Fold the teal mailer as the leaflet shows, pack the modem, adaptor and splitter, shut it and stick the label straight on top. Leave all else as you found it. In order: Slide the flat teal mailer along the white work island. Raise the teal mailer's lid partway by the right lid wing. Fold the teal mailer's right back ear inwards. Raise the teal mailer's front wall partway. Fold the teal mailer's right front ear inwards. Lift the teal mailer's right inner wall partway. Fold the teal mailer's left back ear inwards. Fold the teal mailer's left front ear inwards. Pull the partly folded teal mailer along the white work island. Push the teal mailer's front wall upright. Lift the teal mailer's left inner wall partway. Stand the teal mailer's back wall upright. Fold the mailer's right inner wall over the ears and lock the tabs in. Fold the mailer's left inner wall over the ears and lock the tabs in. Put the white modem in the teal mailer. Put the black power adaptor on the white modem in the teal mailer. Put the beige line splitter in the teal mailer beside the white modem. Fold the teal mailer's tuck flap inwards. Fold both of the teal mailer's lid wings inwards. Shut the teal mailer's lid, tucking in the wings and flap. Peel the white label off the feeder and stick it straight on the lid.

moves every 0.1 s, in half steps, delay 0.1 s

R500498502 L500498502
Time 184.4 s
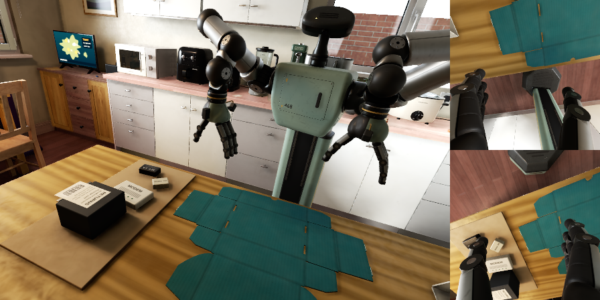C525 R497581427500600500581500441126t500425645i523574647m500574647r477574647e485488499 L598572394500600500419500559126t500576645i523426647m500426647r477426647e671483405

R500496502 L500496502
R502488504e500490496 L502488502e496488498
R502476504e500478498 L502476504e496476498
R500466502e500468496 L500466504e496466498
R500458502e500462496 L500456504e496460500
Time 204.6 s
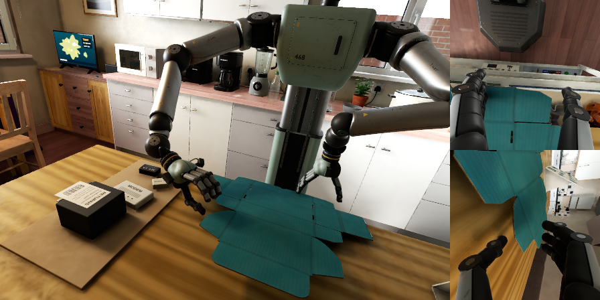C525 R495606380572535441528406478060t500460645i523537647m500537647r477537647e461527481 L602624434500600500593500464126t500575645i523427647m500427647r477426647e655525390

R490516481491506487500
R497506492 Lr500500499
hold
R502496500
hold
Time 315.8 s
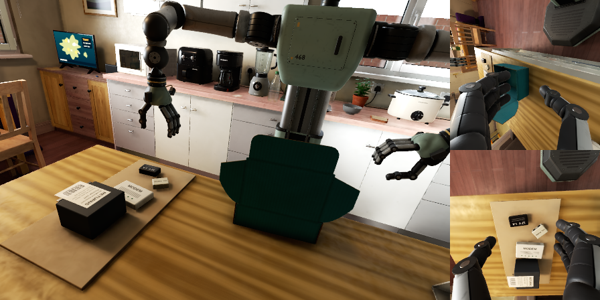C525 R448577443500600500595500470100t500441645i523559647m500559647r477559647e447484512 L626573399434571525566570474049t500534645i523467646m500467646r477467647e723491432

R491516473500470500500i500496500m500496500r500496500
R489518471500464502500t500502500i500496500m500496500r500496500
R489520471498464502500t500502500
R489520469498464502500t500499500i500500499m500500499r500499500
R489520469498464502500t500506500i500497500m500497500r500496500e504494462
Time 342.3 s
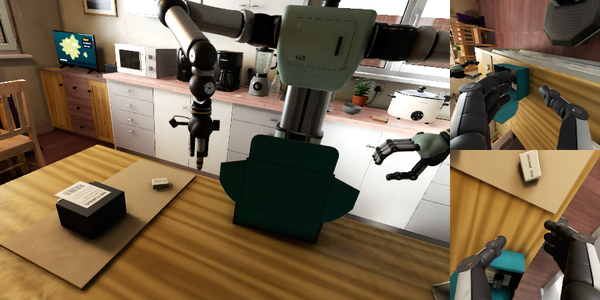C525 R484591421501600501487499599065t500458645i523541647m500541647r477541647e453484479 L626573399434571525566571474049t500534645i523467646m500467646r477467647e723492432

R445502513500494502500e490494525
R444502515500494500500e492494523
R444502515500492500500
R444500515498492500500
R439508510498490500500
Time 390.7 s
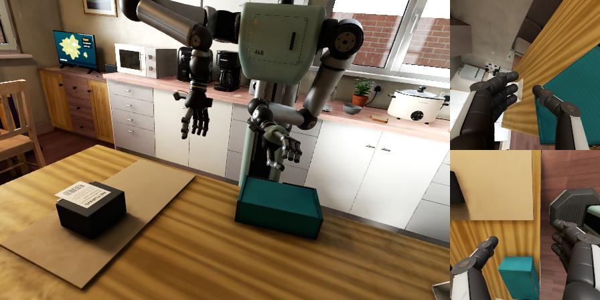C525 R472579449493598481535520591093t500443645i523555647m500554646r477555647e412481488 L546576401518524405461591515024t500522644i523480647m500480646r477480646e590573507

B500437500
B500436500
B500434500
B500434499
B500432499
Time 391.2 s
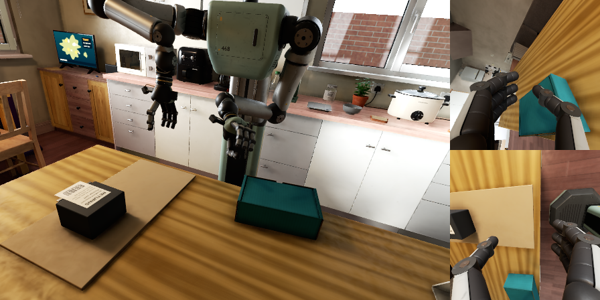C525 R439579462493598481535520591093t500443645i523555647m500554646r477555647e378481501 L513576414518524405461591515024t500522644i523480647m500480646r477480646e557573520

B500431500
B500434500
B500433500
B500435500
B500436500
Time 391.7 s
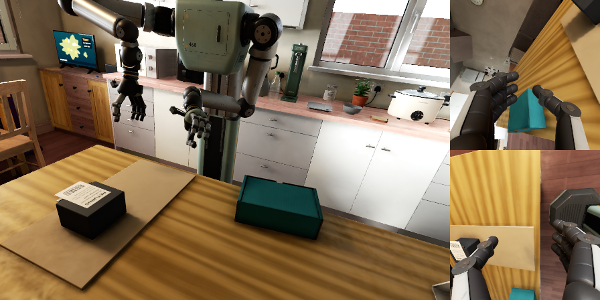C525 R404579476493598481535520591093t500443645i523555647m500554646r477555647e344481515 L478576427518524405461591515024t500522644i523480647m500480646r477480646e522573534

B500438500
B500440500
B500444500
B500447499
B500450499
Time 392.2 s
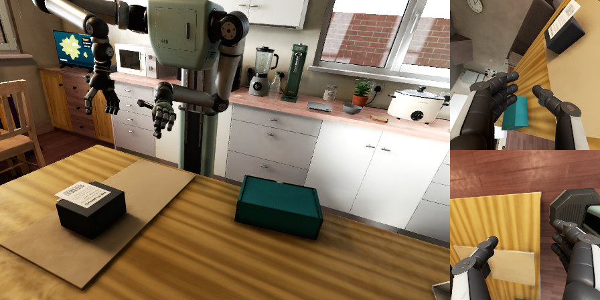C525 R373579488493598481535520591093t500443645i523555647m500554646r477555647e314481526 L447576439518524405461591515024t500522644i523480647m500480646r477480646e492573545

B500454500
B500458500
B500463500
B501467500
B501472500
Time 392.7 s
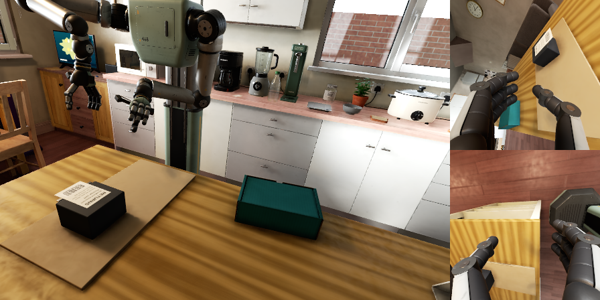C525 R351579496493598481535520591093t500443645i523555647m500554646r477555647e293481534 L425576448518524405461591515024t500522644i523480647m500480646r477480646e471573553

B500477500
B499483500
B500488500
B500494500
hold
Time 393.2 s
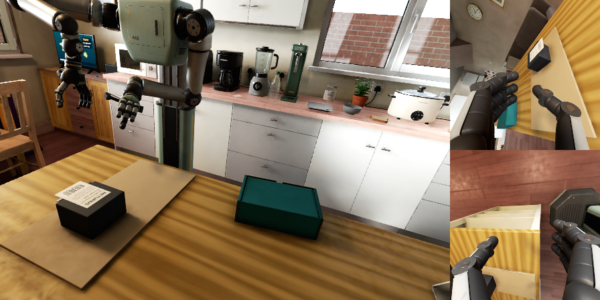C525 R342579500493598481535520591093t500443645i523555647m500554646r477555647e285481537 L416576452518524405461591515024t500522644i523480647m500480646r477480646e463573556

hold
hold
hold
hold
L495502487
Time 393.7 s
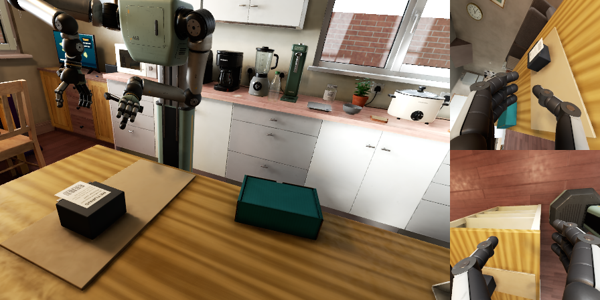C525 R342579500493598481535520591093t500443645i523555647m500554646r477555647e285481538 L416576451518524405461591515024t500522644i523480647m500480646r477480646e463573556

L489508467e488508461
L482516440500500498500e478510436
R504498498 L474522417e469508421
L465524404498500498500e465504408
L463524402e463496408
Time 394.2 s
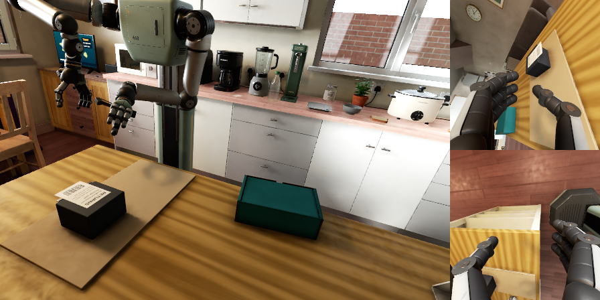C525 R342579500493598481535520591093t500443645i523555647m500554646r477555647e285481538 L410580436519523405462591515024t500522644i523480647m500480646r477480646e456575539

L465524402e465490406
L463524402500502498500e467484398
L465524402e468476396
L465524402500502498500e465468398
L467524404500500498500e456462413
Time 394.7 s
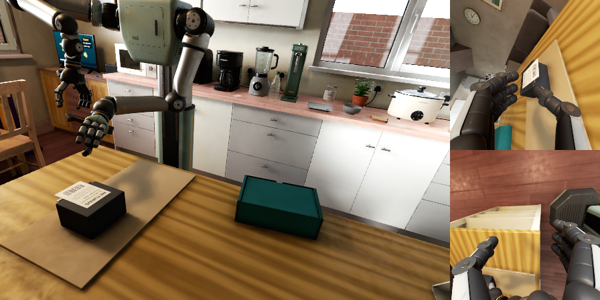C525 R342579500493598481535520591093t500443645i523555647m500554646r477555647e285481538 L399587408519522404464592514024t500522644i523480647m500480646r477480646e446569512

L472522413e448458435
L478516436
L486510460
L494504483500502500500e488486481
hold
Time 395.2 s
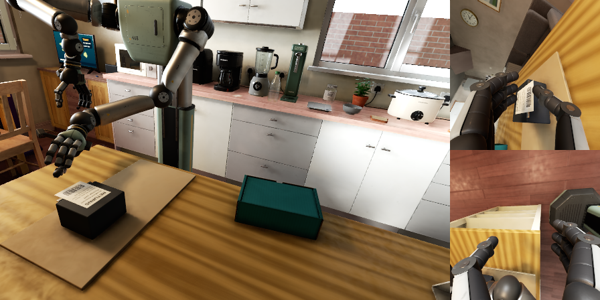C525 R342579500493598481535520591093t500443645i523555647m500554646r477555647e285481538 L392592390520521404465593513024t500522644i523480647m500480646r477480646e436561500

hold
hold
hold
hold
L508506499500500498500
L513516495498500496500
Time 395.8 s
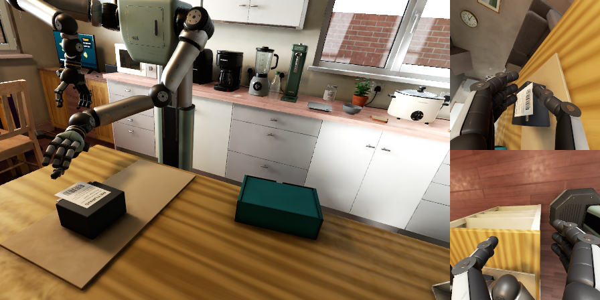C525 R342579500493598481535520591093t500443645i523555647m500554646r477555647e285481538 L392592390519521404465593513024t500522644i523480647m500480646r477480646e437561500

L519526492497500494500
L523534490497500492500
L527530489499498494500
L529520489498498496500
L531510491
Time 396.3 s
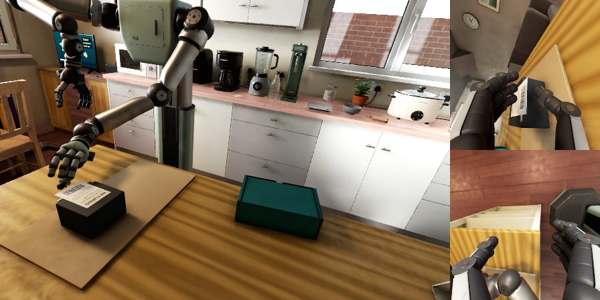C525 R342579500493598481535520591093t500443645i523555647m500554646r477555647e285481538 L397600386521518404470595511024t500522644i523480647m500480646r477480646e436560498

L531502491
L525500494
L514498497
L508498499
hold
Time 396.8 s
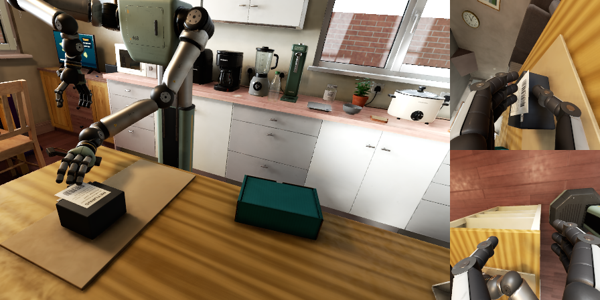C525 R342579500493598481535520591093t500443645i523555647m500554646r477555647e285481538 L403601384522518404471595511024t500522644i523480647m500480646r477480646e440562498

hold
hold
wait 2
L504496502
hold
hold
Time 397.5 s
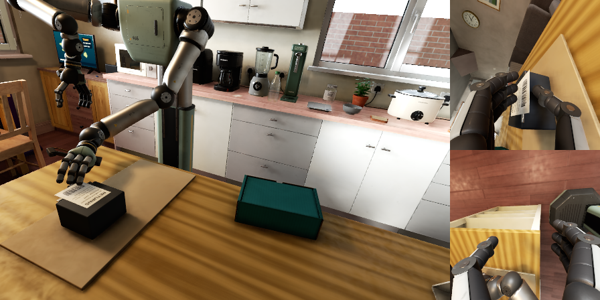C525 R342579500493598481535520591093t500443645i523555647m500554646r477555647e285481538 L403601384522518404471595511024t500522644i523480647m500480646r477480646e440562498

hold
Lt500486500i500508500m500512498r500509500
hold
Lm500512498
Lm500509498
hold
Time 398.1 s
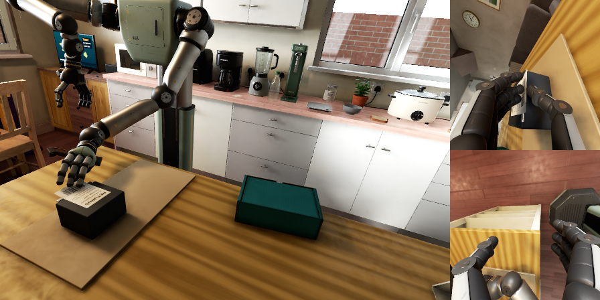C525 R342579500493598481535520591093t500443645i523555647m500554646r477555647e285481538 L403601384522518404471595511000t500510645i523488647m500493644r477488646e440562498

Lm500507498
Lt500497499m500510497
Lt500495498m500512495
Lt500493497m500514493
Lt500491496m500514492
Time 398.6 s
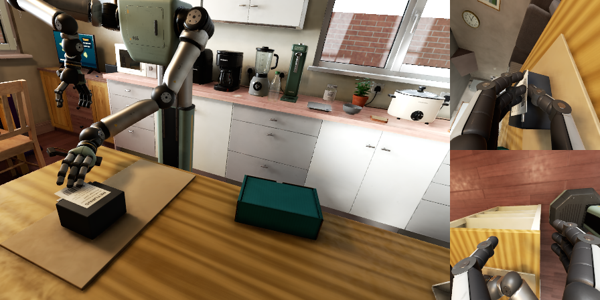C525 R342579500493598481535520591093t500443645i523555647m500554646r477555647e285481538 L403601384522518404471595511000t500510645i523488647m500496644r477489646e440562498

Lt500490495
Lt500488494m500514492
L502498502
L500496504
L493494505
L487492509
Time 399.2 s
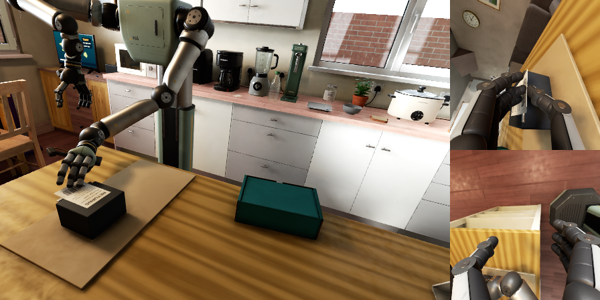C525 R342579499493598481535520591093t500443645i523555647m500554646r477555647e285481538 L403600384522518404471595511000t500509645i523488647m500496644r477489646e440562498

L479488512t500498499m500502498
L473482513t500498499m500503497
L475478512t500497499m500505496
L471472513t500496499m500508496
L468464515t500495498m500510495e484488496
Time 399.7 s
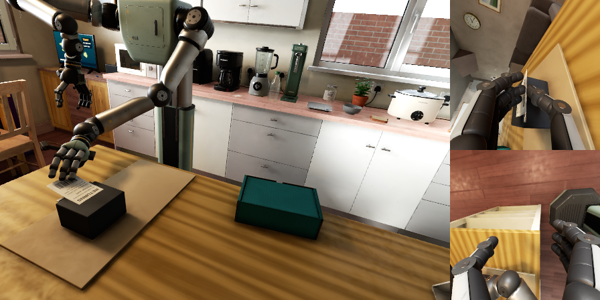C525 R342579500493598481535520591093t500443645i523555647m500554646r477555647e285481538 L395596387521518404471595511000t500509644i523488647m500495643r477489646e435560499

L466458521500502500500t500494498m500512495e492494495
L467458527500506500500e504502502
L480466538502514502500
L495476552502522502500
L508484563502530502500
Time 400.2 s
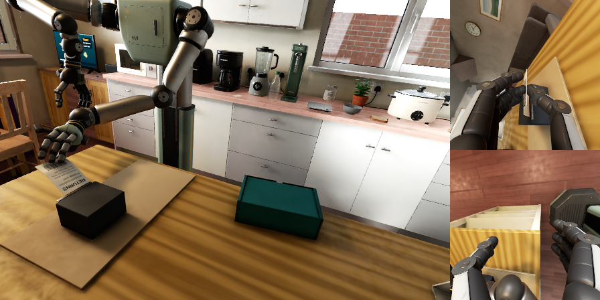C525 R342579500493598481535520591093t500443645i523555647m500554646r477555647e285481538 L388587396512519403472595515000t500510645i523488647m500496644r477489646e443565502

L513486572504536502500
L517488574504536502500
L517488574504536502500e623516518
L515488574504538502500
L515488574504538502500
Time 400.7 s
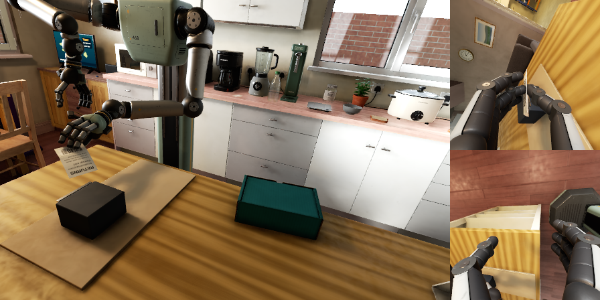C525 R342579500493598481535520591093t500443645i523555647m500554646r477555647e285481538 L391584416478523405478593528000t500510645i523488647m500496644r477489646e477572509

L515488572502536504500
L515488572504536504500
L515490572504538502500e611462491
L515490570504538502500e606452484
L516490568504536504500e598448483
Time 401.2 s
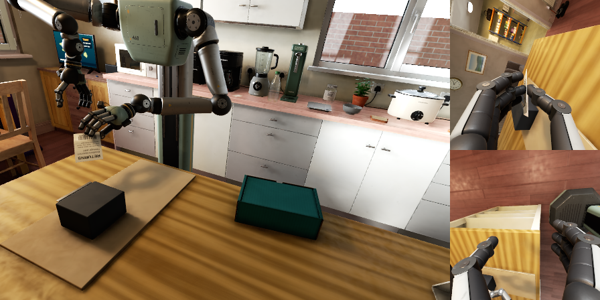C525 R342579500493598481535520591093t500443645i523555647m500554646r477555647e285481538 L394581436446526420487592538000t500510645i523488647m500496644r477489646e507564509

L515488570504536504500
L515488570504538502500
L513488572504538502500
L513490570504538502500
L513490570504538502500
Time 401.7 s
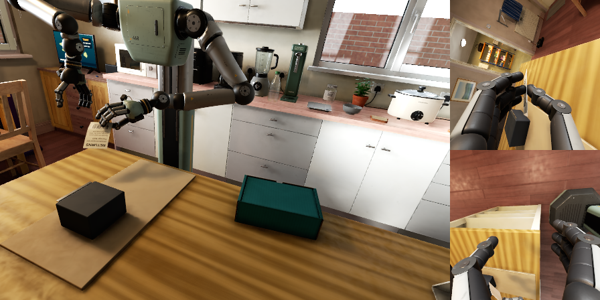C525 R342579500493598481535520591093t500443645i523555647m500554646r477555647e285481538 L397578456422527444500590544000t500510645i523488647m500496644r477489646e529548505

L512490565504536502500
L510490559504532504500
L508492545504524502500
L505494531502516500500
L502496516500508502500
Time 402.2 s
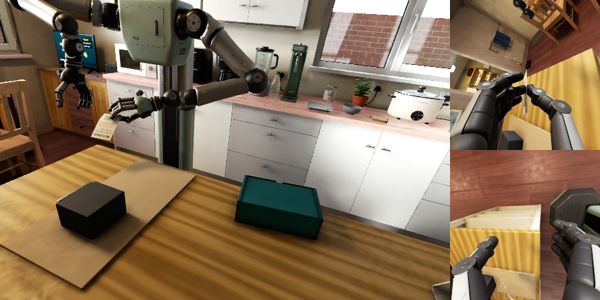C525 R342579499493598481535520591093t500443645i523555647m500554646r477555647e285481538 L399576470410527467510588546000t500510645i523488647m500496644r477489646e537536501

L501498506500504502500
L500500502500502500500
hold
hold
B500503500
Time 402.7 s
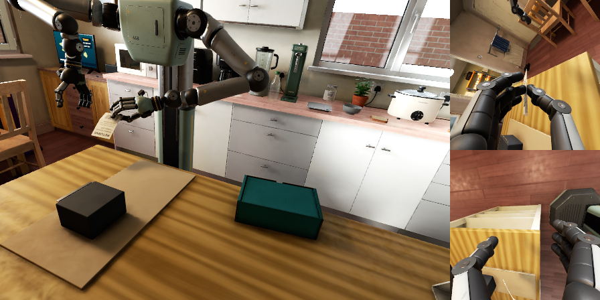C525 R342579499493598481535520591093t500443645i523555647m500554646r477555647e285481538 L399576471409527468510588546000t500510645i523488647m500496644r477489646e538535501

B500509500
B499515500
B499521500
B499527500
B499533500
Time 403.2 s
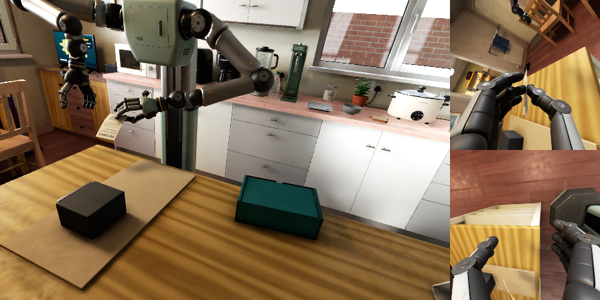C525 R350579497493598481535520591093t500443645i523555647m500554646r477555647e293481535 L408576468409527468510588546000t500510645i523488647m500496644r477489646e546535498

B498538501
B498542501
B498547500
B498552500
B498556500
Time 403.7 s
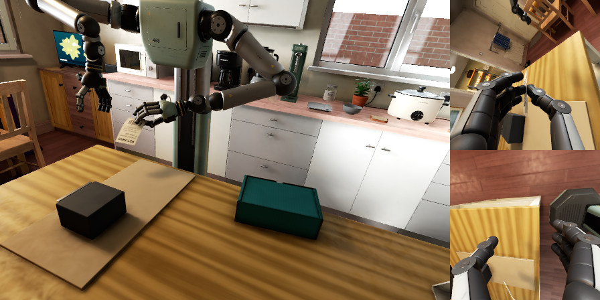C525 R373579489493598481535520591093t500443645i523555647m500554646r477555647e317481527 L431576460409527468510588546000t500510645i523488647m500496644r477489646e569535491

B497559501
B497563501
B497565500
L502498502 B497567500
B497569501
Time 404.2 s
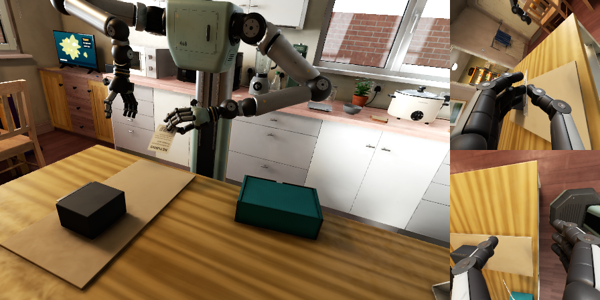C525 R407579477493598481535520591093t500443645i523555647m500554646r477555647e349481515 L464576449409527468510588546000t500510645i523488647m500496644r477489646e602535480

B497571501
B497571500
B497572500
B497571501
B497568501
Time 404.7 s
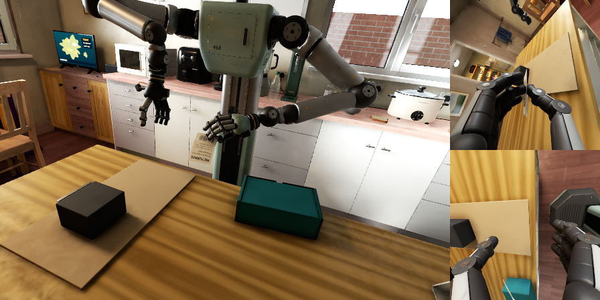C525 R444579465493598481535520592093t500443645i523555647m500554646r477555647e386481503 L502576436409527468510588546000t500510645i523488647m500496644r477489646e640535468

B497569501
B497566500
B498564500
B498560500
B498557501
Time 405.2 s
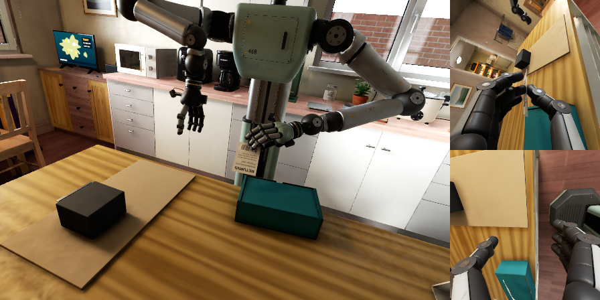C525 R479579453493598481535520592093t500443645i523555647m500554646r477555647e421481491 L536576425409527468510588546000t500510645i523488647m500496644r477489646e674535456

B497554501
B498549500
B498544500
B498539500
B498534500
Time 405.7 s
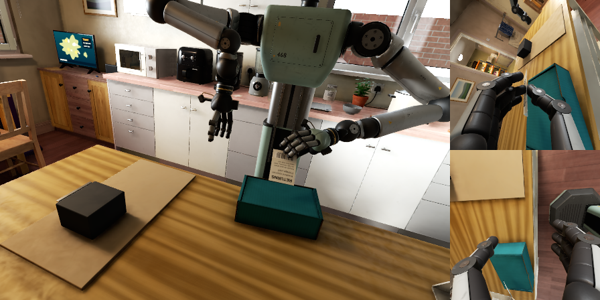C525 R504579444493598481535520592093t500443645i523555647m500554646r477555647e446481482 L562576416409527468510588546000t500510645i523488647m500496644r477489646e699535448

B499529500
B499524501
B499517501
B500511500
B500506500
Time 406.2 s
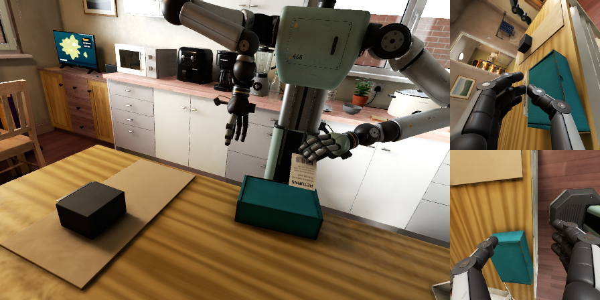C525 R515579441493598481534520592093t500443645i523555647m500554646r477555647e457481478 L573576413409526467509588546000t500510645i523488647m500496644r477489646e710535444

hold
hold
hold
hold
hold
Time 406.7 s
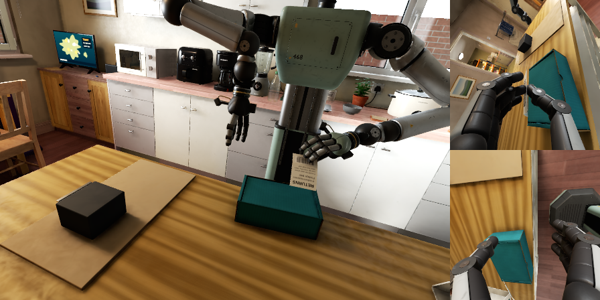C525 R515579441493598481534520592093t500443645i523555647m500554646r477555647e458481478 L573576413409527467510588546000t500510645i523488647m500496644r477489646e711535444

R499498486500498500500 L488502497
R497496468 L471506493
R493496443500496500500 L449514487
R491494423498492500500 L433520482
R491492409498490498500 L426520479500502500500
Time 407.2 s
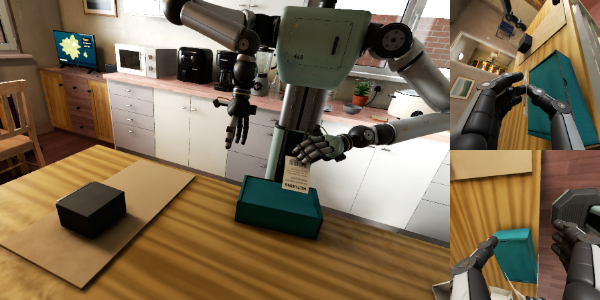C525 R514578429494598481531520593093t500443645i523555647m500554646r477555647e459481475 L563579410409526467509588546000t500510645i523488647m500496644r477489646e702545443

R491492405498492498500e523496466 L429520481
R491492403498492500500e528492460 L447514487
R493492403498492500500e530494459 L467508493
R501492408498492500500 L486504499
R511492409498492500500
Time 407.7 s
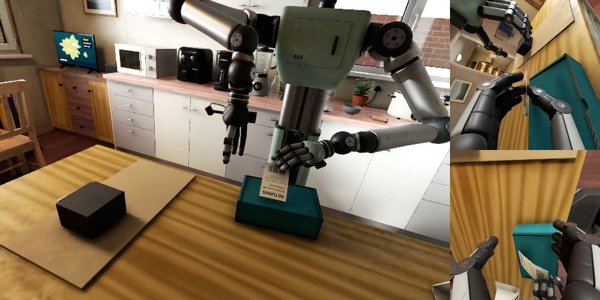C525 R512577401496598480524520595093t500443645i523555647m500554646r477555647e467479465 L550583406409527468510588546000t500510645i523488647m500496644r477489646e691553441

R528498416
R548502422498498500500
R564504436
R575506447
R582508464
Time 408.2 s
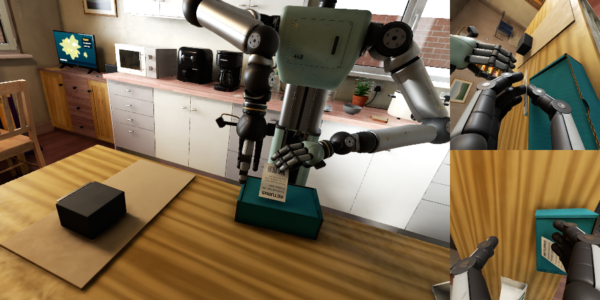C525 R525578381497598480521521596093t500443645i523555647m500554646r477555647e483482449 L550583406409527468510588546000t500510645i523488647m500496644r477489646e691553441

R580508478
R563506488
R541504496e538502480
R518502500
hold
